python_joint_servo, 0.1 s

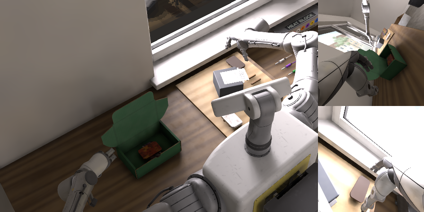R joints 50 67 -73 61 83 -27 15, 721 -619 875, 0 0 -100, 100 -8 0, 104, tips 9 -10 133, 26 112 135, 7 112 135, -11 43 71. L joints 27 71 -46 118 107 -19 -75, 577 230 942, 52 -32 -79, -3 92 -39, 55, tips 13 -15 134, 25 -87 136, 7 -86 135, -11 -44 71. Torso joints 800. Base. Camera -392 584 2383, 55 -36 -75, -62 -78 -8
right.servo_j([0.879, 1.165, -1.278, 1.066, 1.449, -0.469, 0.261])
right.gripper.move(0.104)
right.move_thumb(0.009, -0.010, 0.133)
right.move_index(0.026, 0.112, 0.135)
right.move_middle(0.007, 0.112, 0.135)
right.move_ring(-0.011, 0.043, 0.071)
left.servo_j([0.463, 1.240, -0.800, 2.057, 1.876, -0.332, -1.311])
left.gripper.move(0.055)
left.move_thumb(0.013, -0.015, 0.134)
left.move_index(0.025, -0.087, 0.136)
left.move_middle(0.007, -0.086, 0.135)
left.move_ring(-0.011, -0.044, 0.071)
torso.move(0.800)
base.move(0.000, 0.000, 0.000)

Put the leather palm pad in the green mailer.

right.servo_j([0.868, 1.138, -1.273, 1.028, 1.463, -0.458, 0.233])
right.move_thumb(0.009, -0.009, 0.133)
left.move_thumb(0.012, -0.015, 0.134)
left.move_middle(0.007, -0.087, 0.135)
